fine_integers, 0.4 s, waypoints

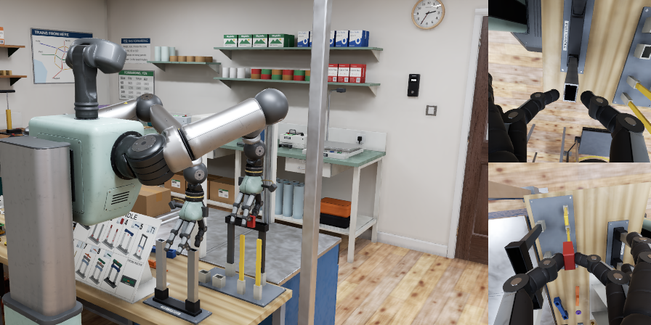R 524 -252 305, -4 0 -100, -100 0 4, 8, tips 0 -14 144, 23 78 145, 0 11 145, -23 78 145. L 311 -170 249, -5 0 -100, 100 3 -5, 27, tips 0 24 145, 23 -96 135, 0 -21 146, -23 -95 136. Base. Camera -787 -1124 814, 81 56 -20, 57 -82 2
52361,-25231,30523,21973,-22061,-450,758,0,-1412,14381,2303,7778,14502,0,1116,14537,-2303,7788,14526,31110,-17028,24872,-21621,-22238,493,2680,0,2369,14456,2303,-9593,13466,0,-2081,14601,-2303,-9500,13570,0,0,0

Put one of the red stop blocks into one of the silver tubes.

52375,-25289,30450,21896,-22178,-471,0,0,294,13578,2303,7878,14501,0,-1780,12841,-2303,7752,14542,31508,-16851,26027,-21622,-22239,494,3051,0,2682,14496,2303,-10307,12849,0,-2446,14670,-2303,-10130,12989,2,-27,-1
